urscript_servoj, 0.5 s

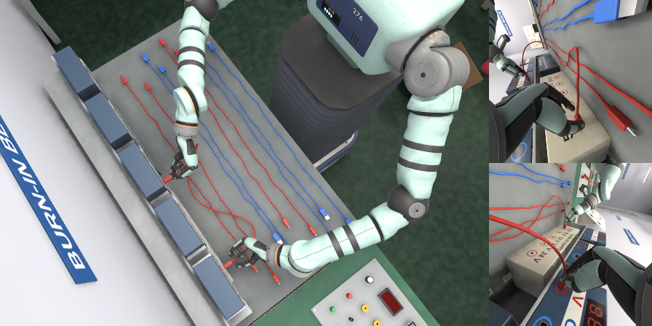R joints 60 24 -51 79 49 -42 -35, 626 33 162, 82 1 -58, -1 100 0, 0, tips 16 35 103, 15 46 104, 6 37 56. L joints 36 49 -35 67 125 -37 -125, 618 303 48, 82 0 -57, 0 100 0, 12, tips 13 -22 104, 13 -57 105, 5 -36 62. Torso joints 279. Base. Camera 608 311 1094, -16 -20 -97, -81 58 1
servoj([1.0470, 0.4157, -0.8857, 1.3865, 0.8517, -0.7400, -0.6039]) # right
rq_move(255) # right
set_thumb([0.016, 0.035, 0.103]) # right
set_index([0.015, 0.046, 0.104]) # right
set_middle([0.006, 0.037, 0.056]) # right
servoj([0.6196, 0.8481, -0.6046, 1.1682, 2.1837, -0.6432, -2.1827]) # left
rq_move(217) # left
set_thumb([0.013, -0.022, 0.104]) # left
set_index([0.013, -0.057, 0.105]) # left
set_middle([0.005, -0.036, 0.062]) # left
set_torso([0.279])
set_base([0.000, 0.000, 0.0000])

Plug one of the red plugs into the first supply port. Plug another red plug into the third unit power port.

servoj([1.0313, 0.4179, -0.8781, 1.4083, 0.8234, -0.7542, -0.5841]) # right
rq_move(254) # right
set_thumb([0.013, 0.031, 0.103]) # right
set_index([0.013, 0.048, 0.104]) # right
set_middle([0.006, 0.037, 0.059]) # right
servoj([0.6127, 0.8530, -0.6045, 1.1797, 2.1806, -0.6385, -2.1792]) # left
rq_move(216) # left
set_middle([0.005, -0.036, 0.063]) # left
set_base([0.001, 0.000, 0.0000])
